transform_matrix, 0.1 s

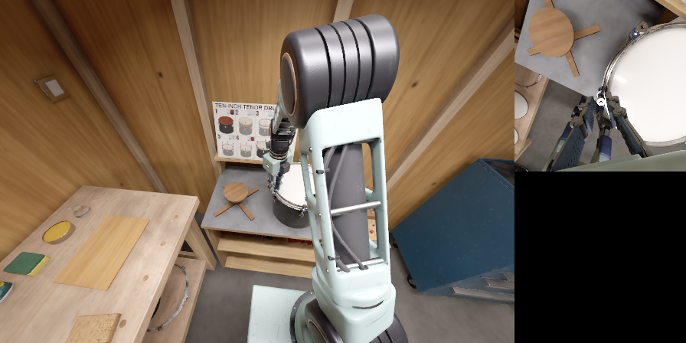R 472 120 239, 0 0 -100, 67 -74 0, 23. Base. Camera 1 144 808, 70 7 -71, 11 -99 0
matrix: 0.744 0.669 -0.003 0.472 0.669 -0.744 0.000 0.120 -0.002 -0.002 -1.000 0.239; gripper: 0.023
base: 0.000 0.000 0.000

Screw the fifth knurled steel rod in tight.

matrix: 0.704 0.711 -0.003 0.472 0.711 -0.704 0.000 0.119 -0.002 -0.002 -1.000 0.240; gripper: 0.030
